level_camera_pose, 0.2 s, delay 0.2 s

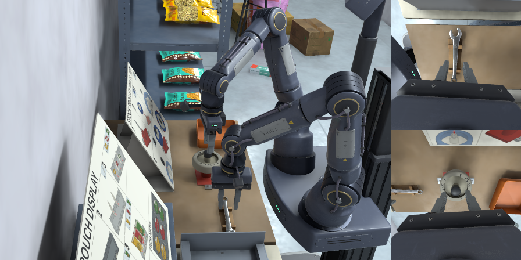R 95 896 1370, 0 100 0, -18 0 98, 46. L 151 955 1147, 0 100 0, -100 0 -2, 34. Camera 1025, 3 52 85, 100 -6 0
R524724593500600500482500598046 L538739537500600500400500498034

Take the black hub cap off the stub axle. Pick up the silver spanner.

L539741537500600500400500493034
